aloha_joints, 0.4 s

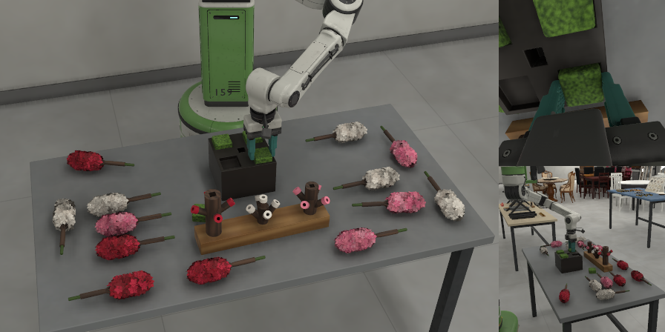R joints -73 75 115 106 -68 -72 125, 684 107 826, -1 0 -100, -26 96 0, 50. Torso joints 477. Base. Camera 2179 43 2005, -77 2 -63, 1 100 1
[-1.267, 1.312, 2.002, 1.843, -1.193, -1.248, 2.179, 0.53, 0.477, 0.000, 0.000, 0.000]

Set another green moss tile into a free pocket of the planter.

[-1.266, 1.312, 2.002, 1.843, -1.191, -1.248, 2.178, 0.70, 0.477, 0.000, 0.000, 0.000]
